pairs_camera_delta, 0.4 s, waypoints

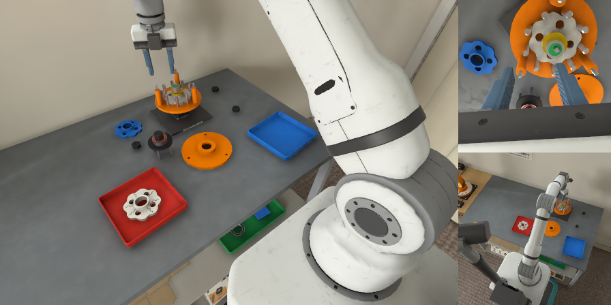R -199 -245 738, 0 70 72, 98 -13 13, 49. Base. Camera 541, 0 -70 -72

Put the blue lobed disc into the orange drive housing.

position x=-102 y=+54 z=-13 rotation rx=+0.0 ry=+0.4 rz=+0.3 | base forward=+0 left=+0 turn_left=+0.0
